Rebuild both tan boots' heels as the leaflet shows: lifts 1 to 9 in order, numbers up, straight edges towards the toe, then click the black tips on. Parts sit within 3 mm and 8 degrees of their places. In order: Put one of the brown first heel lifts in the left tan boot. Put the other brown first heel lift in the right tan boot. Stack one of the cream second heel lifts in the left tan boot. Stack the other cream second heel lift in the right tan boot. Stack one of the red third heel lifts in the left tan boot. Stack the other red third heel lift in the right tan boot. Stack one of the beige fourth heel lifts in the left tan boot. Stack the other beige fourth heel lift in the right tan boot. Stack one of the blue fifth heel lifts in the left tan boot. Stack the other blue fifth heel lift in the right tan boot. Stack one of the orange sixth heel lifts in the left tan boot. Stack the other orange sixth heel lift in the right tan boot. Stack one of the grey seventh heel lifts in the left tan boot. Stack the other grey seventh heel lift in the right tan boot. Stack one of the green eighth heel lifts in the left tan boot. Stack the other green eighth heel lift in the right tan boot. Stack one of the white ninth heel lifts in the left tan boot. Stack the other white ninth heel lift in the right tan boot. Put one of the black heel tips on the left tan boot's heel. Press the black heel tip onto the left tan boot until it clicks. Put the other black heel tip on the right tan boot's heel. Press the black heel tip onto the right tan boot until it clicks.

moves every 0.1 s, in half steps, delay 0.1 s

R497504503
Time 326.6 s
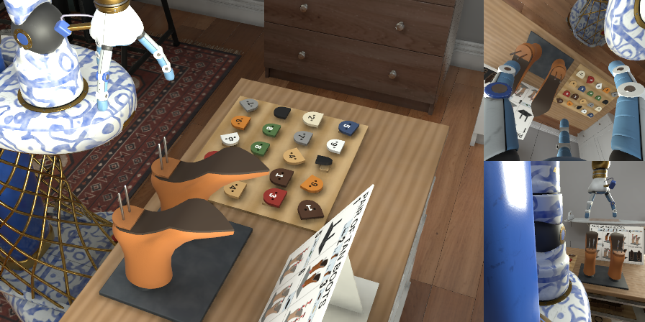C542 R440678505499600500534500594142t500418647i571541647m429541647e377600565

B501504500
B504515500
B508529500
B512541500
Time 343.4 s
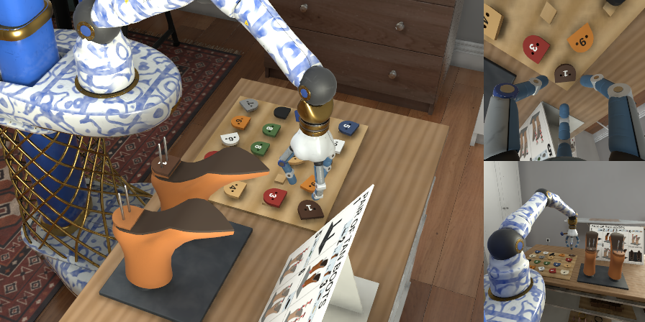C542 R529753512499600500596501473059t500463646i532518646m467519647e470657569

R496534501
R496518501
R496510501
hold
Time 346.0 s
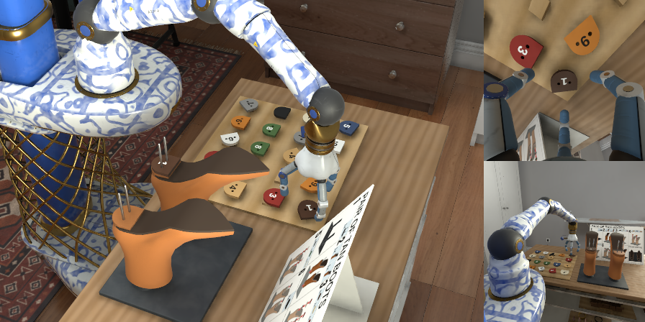C542 R530763512493600502595507470092t500442647i544525647m454527647e474668565

R490506503502504505500t500508500i490494491m510494493
R488508504504504508500t500508500i495497494m508495492
R485510505503504510500t500511495i496498494m504497494
R481512506503504510500t500512491m503498495
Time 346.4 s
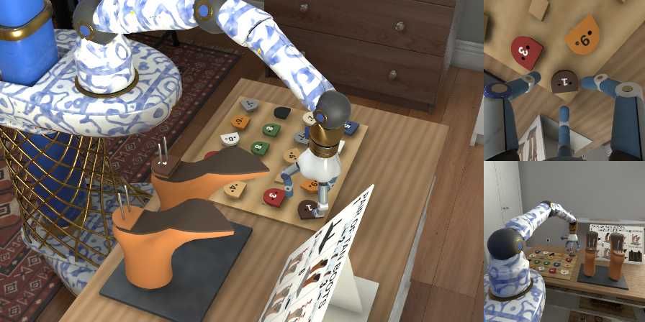C542 R530763511488599505594513467064t500453646i532518639m468518639e475674563

R478512509506504508500t500510493i498499498m502499498
R475514510506506508500t500504501i495497497m506497496
R475512510505506510500t500498502i500500499m500500499
R475510512505504510500t500501497i501501501
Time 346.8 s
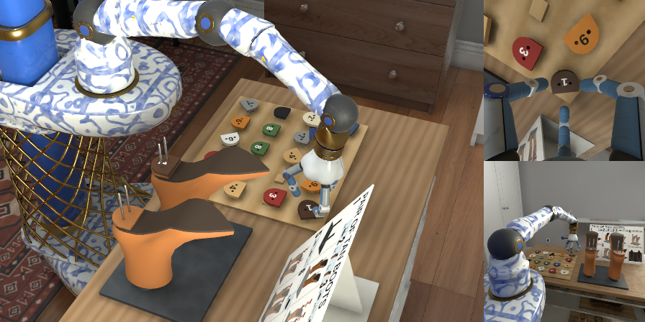C542 R530764511484599507592517466052t500464640i529517635m471516636e475679561

Rt500503497i498499500m502499500
R469508515t500501498i501501501m499501501
Rt500500497
hold
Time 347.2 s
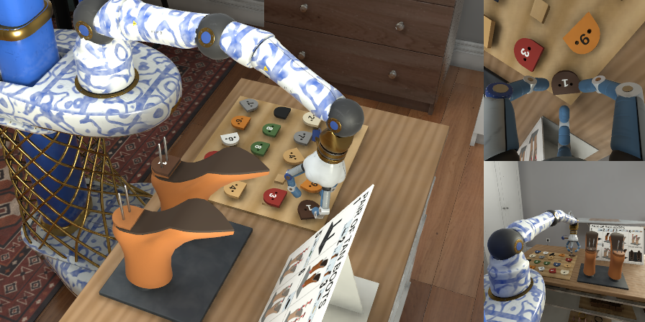C542 R530764511481598509591521465051t500465638i528516635m472516635e476684559

R472508513501502503500
hold
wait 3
R471516515504492501500
R471518515504490501500
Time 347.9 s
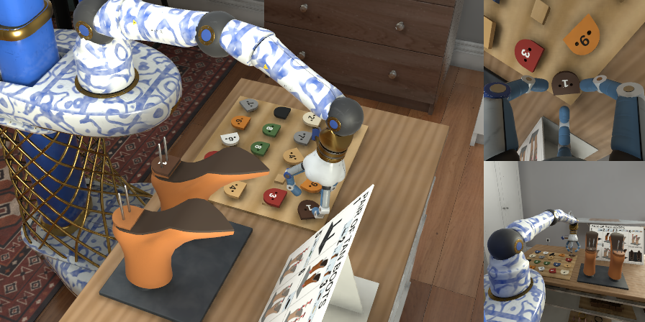C542 R530764511480598509591521466053t500465635i530517636m470517636e476684559

hold
hold
hold
hold
R470508513
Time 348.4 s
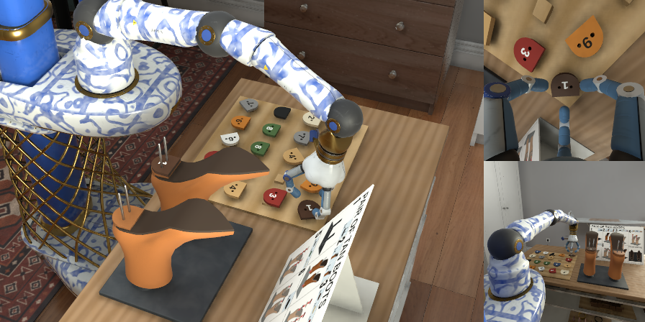C542 R530766512480598509593521470053t500465635i530517636m471517636e476684559

R466510513 B501500500
R463510515 B504500500
R463510515 B507500500
R465510515 B508500500
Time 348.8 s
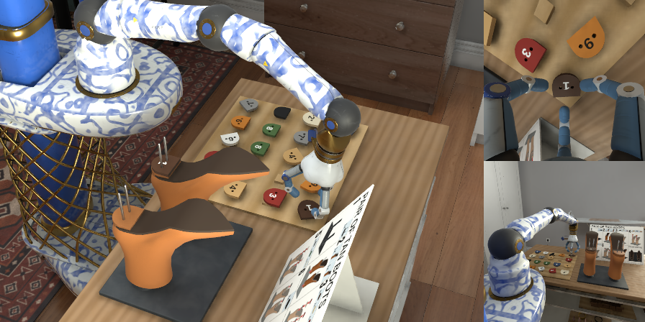C542 R530765512481598508593521470053t500465635i530517636m470517636e477679560

R466508513501502503500 B508500500
R468506512 B507500500
B505500500
R483506507
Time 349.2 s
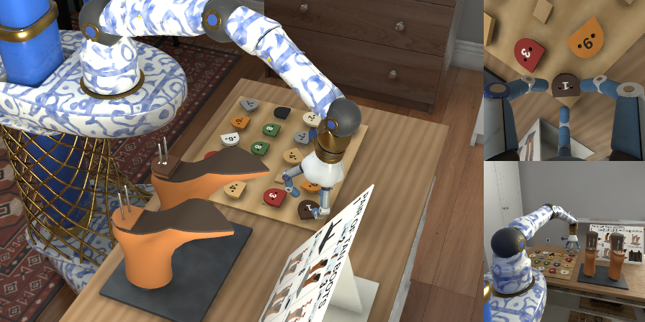C542 R529766512481598509593521470053t500465635i530517636m470517636e480676561

R488502504500500500500
R495498502
R497496503499500497500
R495498502
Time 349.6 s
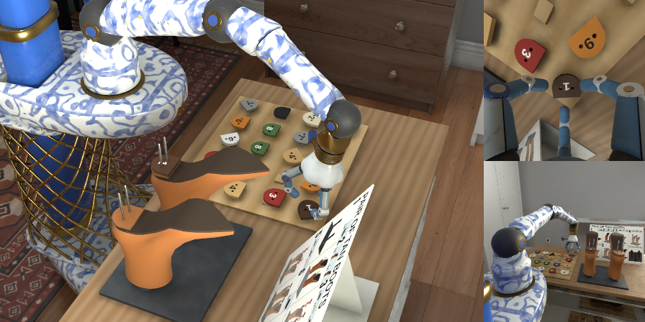C542 R529766512480598509593521470053t500465635i530517636m470517636e480676561

R494498504
hold
hold
hold
R490520505502494501500
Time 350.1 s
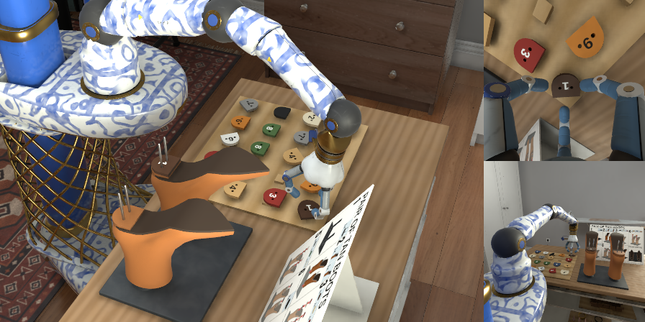C542 R530766512481598509593521470053t500465635i530517636m470517636e480676561

R490536505504490501500
R490536505502492501500
R487524506500496500500
hold
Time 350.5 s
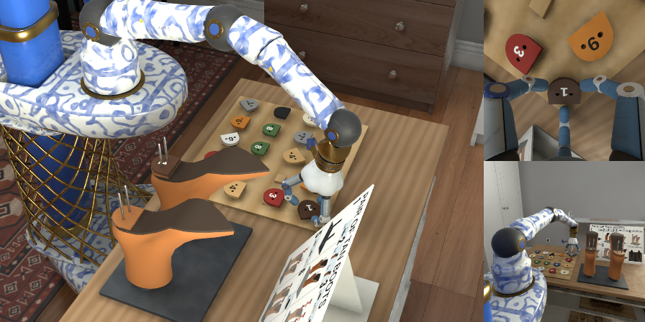C542 R529772512480597509594522475053t500465635i530517636m470517636e480680559

R490504505
hold
hold
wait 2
R492500504t500506497i496498497m504498497
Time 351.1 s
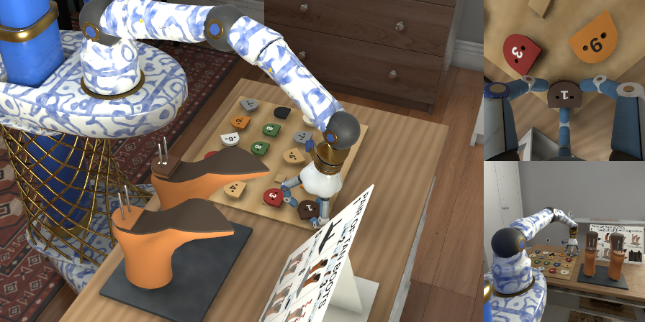C542 R529773512479597509594522475053t500465635i530517636m470517636e480681560

hold
Rt500504498i496498497m503498497
R492500506t500499501i499499500m500499500
Rt500501501i497497499m504497499
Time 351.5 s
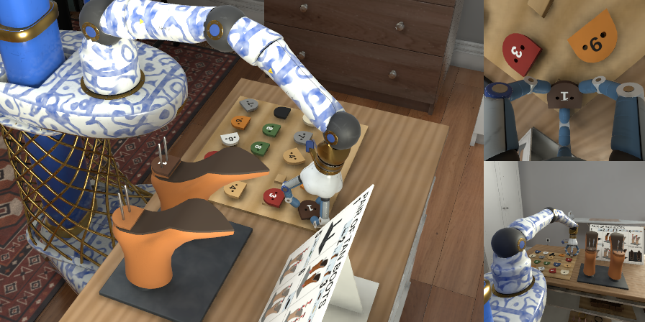C542 R529773512479597509594522475048t500468634i527516633m472516634e480681559

Rt500502500m504498499
Rt500503498i496498498m505498498
Rm504498498
Rt500503498
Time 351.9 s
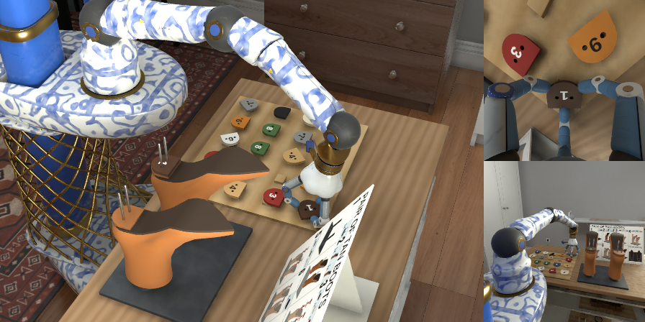C542 R529773512479597509594522475047t500468634i527515633m473516634e480681559

hold
hold
hold
R490498505
R490494505
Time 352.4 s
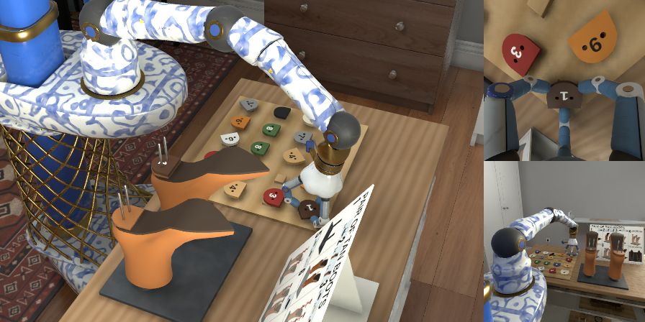C542 R529773512479597509594522475047t500469633i527516633m473516633e480681559

R492488506
R492484504
R492482504
R490482503
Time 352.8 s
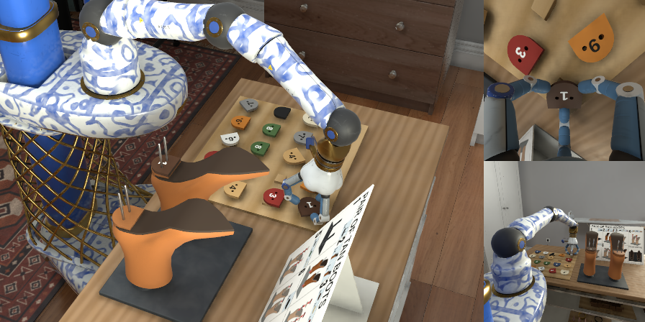C542 R529770512479597509594522475047t500469633i527516633m473516633e480679560

R490488505
R492494506
hold
hold
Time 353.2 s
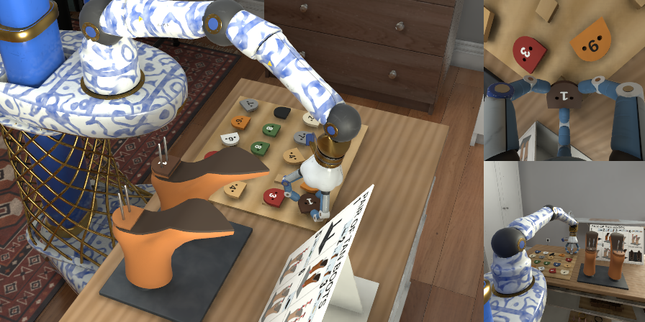C542 R529768512479597509594522475047t500469633i527516633m473516633e480678560

hold
R490482503500498500500
R490464503498496499500
R490442505499494497500
R488428504499490497500
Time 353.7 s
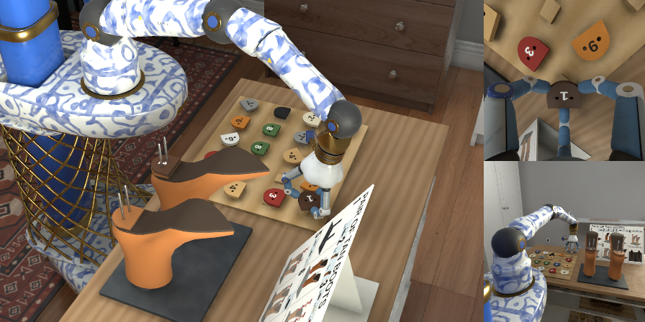C542 R529765512479597509595522476047t500469633i527516633m473516633e479675561

R483410500499486496500
R480400497498482495500
R476394496498480495500
R470394494498476495500
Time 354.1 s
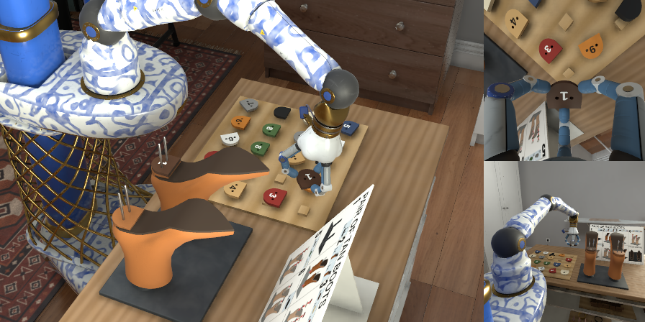C542 R527746511482598506597519486047t500469633i527516633m473516633e475662564

R463396489498476495500
R457398485499476496500
R450404480499476496500
R442410478499476496500e483490488
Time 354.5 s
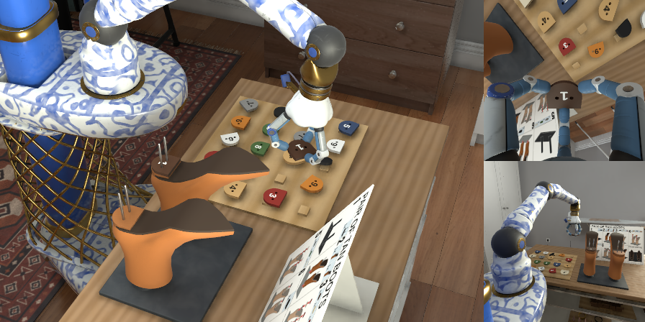C542 R520721508486599501599514506047t500469633i527516633m473516633e464645566

R433416474499476496500e481490487
R426424468499476496500e477492481
R418434463499476496500e474494476
R412444461500476494500
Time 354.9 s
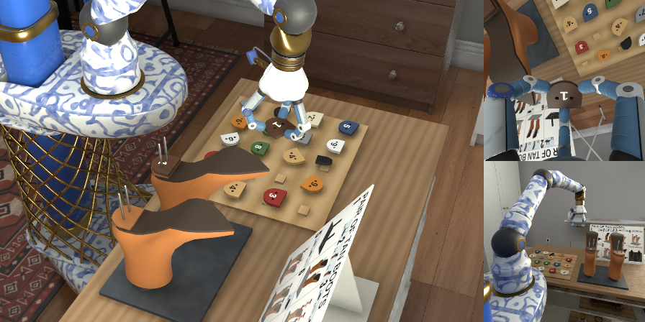C542 R508705502490599499597510521047t500469633i527516633m473516633e456637567

R406454459500474494500
R403464456499474496500
R401476455501476496500
R400484452501478496500
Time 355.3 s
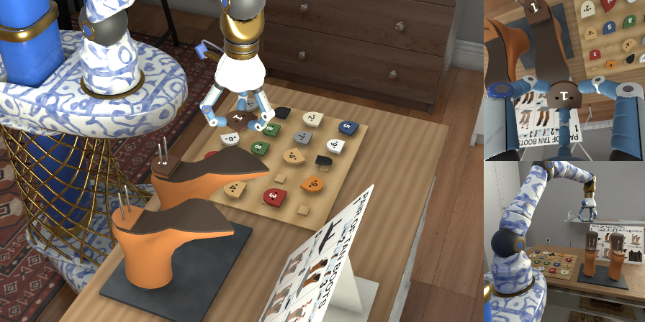C542 R487694492495600498591505542047t500469633i527516633m473516633e441629566

R398490452501478496500
R400496452501480496500
R398504452501484496500
R398510452501488498500
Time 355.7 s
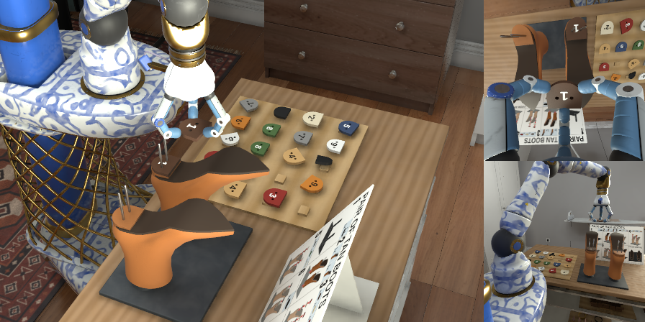C542 R469692482499600499584502554047t500469633i527516633m473516633e435628562

R405514456500492500500
R413516459500496500500
R425516465
R440516473
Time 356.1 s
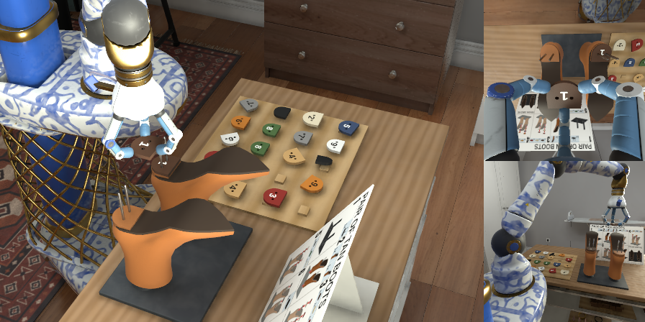C542 R447695472501600500580500559047t500469633i527516633m473516633e427630554

R457512483
R470508488
R483506494m503497499
R490504499
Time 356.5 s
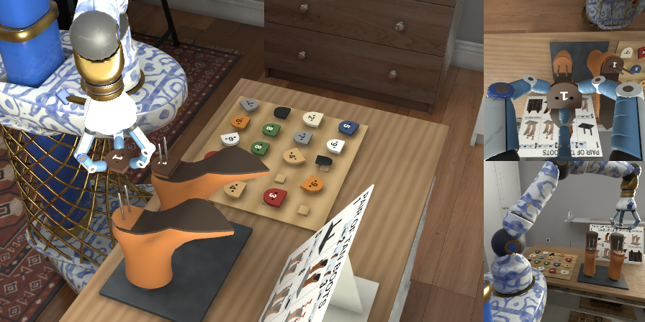C542 R439696468500600500581500559047t500469633i527516633m473516633e426631552

R494502500
hold
hold
hold
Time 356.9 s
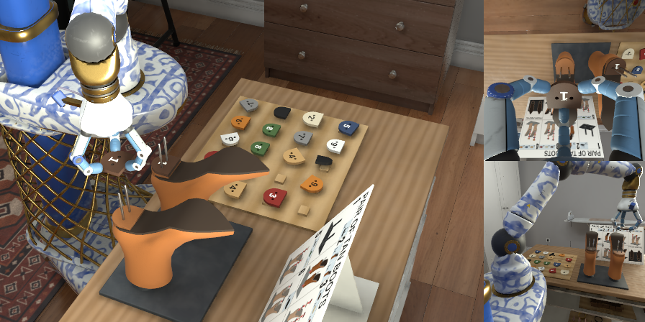C542 R438697467500600500581500559047t500468633i527516633m473515634e425632551

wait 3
R497502503
hold
hold
Rt500503499i498498500m504499499
hold
R497506503
R499526502499498497500
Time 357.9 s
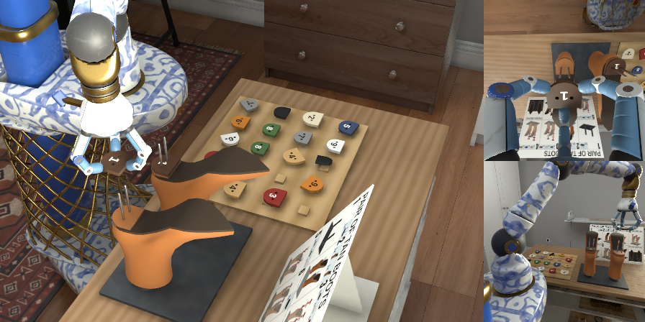C542 R438697467500600500581500559047t500469633i528516634m473516634e425631552

R499548502i496498498m503497498
R497560501498498499500
R497560501500498500500
R497544501500498500500
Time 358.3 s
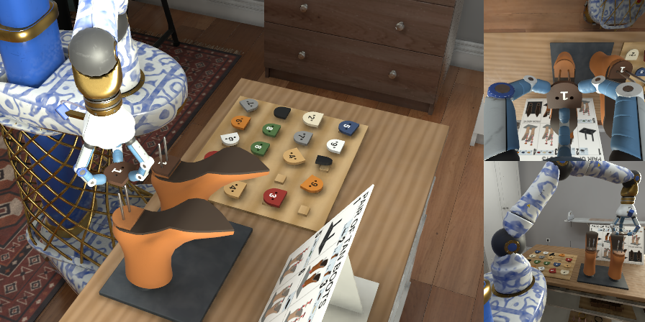C542 R438705467501600499580500560047t500469633i527515634m473516633e426632552

R497524501
R497510503
hold
hold
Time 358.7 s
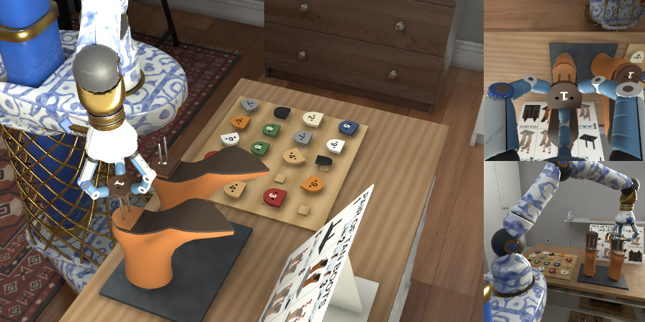C542 R438711468501600499579500561047t500469633i527516633m473515633e426632551

hold
R496502499
R496506499502502501500e529526478
R496508499
R497510501
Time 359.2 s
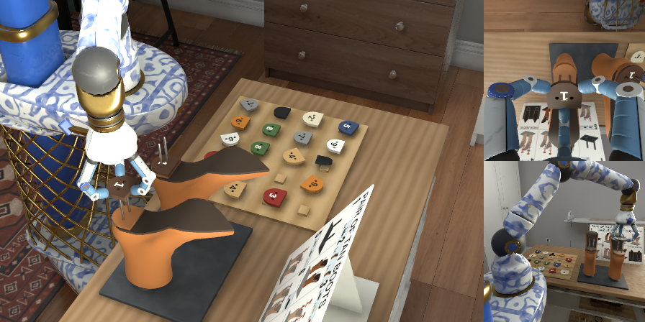C542 R438712467501600500580500560047t500469633i527516633m473515633e427633550

R495508502
R497508503
R497506501
hold
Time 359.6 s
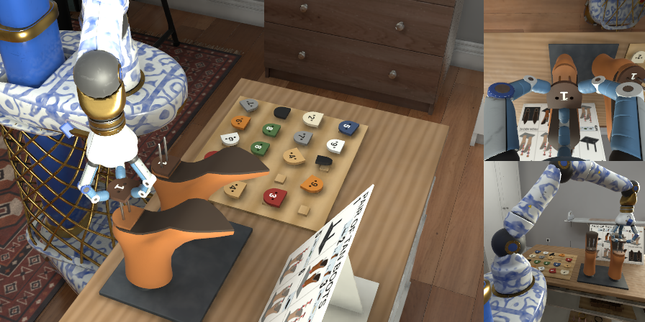C542 R438713467501600500580500560047t500469633i527515633m473515633e427633550

hold
R497522501
R497540501
R498548499
R497548501
